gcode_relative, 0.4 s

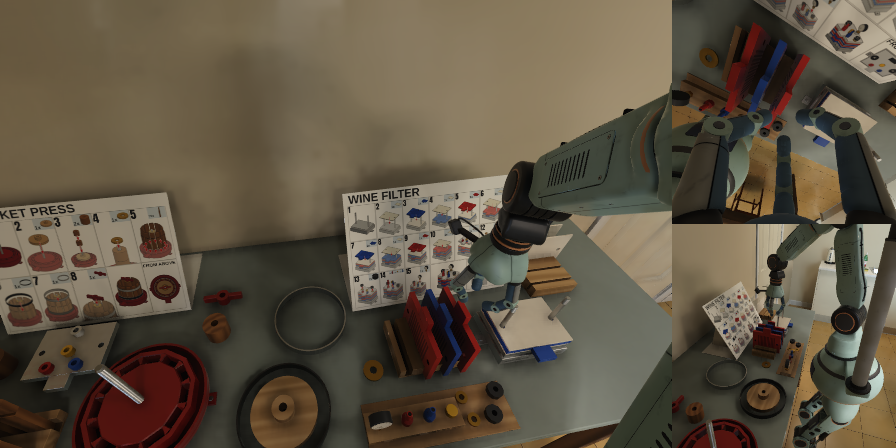R 345 -121 1049, 1 3 -100, 0 -100 -3, 32, tips 0 -24 146, 21 12 147, -21 12 146. Base. Head -9 44. Camera 52 198 1561, 71 -11 -69, -15 -99 0

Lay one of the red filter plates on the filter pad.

G91 G1 X3.9 Y2.9 Z0.5 A-1.8 B0.6 C1.7 S31.7
